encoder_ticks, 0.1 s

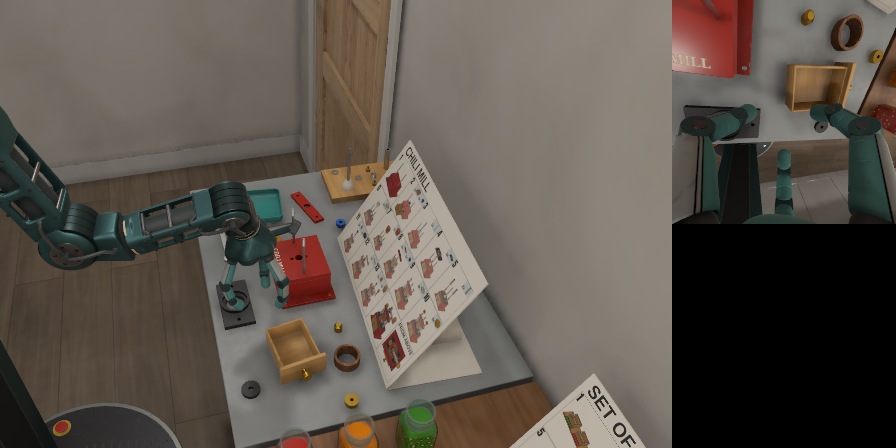R joints -1 13 94 24 -92 103, 490 13 104, 11 -26 -96, -22 -95 23, 71, tips 0 -45 153, 38 22 153, -38 22 153. Torso joints 812. Base. Camera 493 -807 1025, 12 73 -67, 99 -14 3
2039,2191,3117,2324,1004,3224,71,0,-45,153,38,22,153,-38,22,153,812,0,0,2048

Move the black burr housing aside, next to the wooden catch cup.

2018,2132,3169,2380,1078,3390,72,0,-45,153,38,23,153,-38,23,153,812,0,0,2048
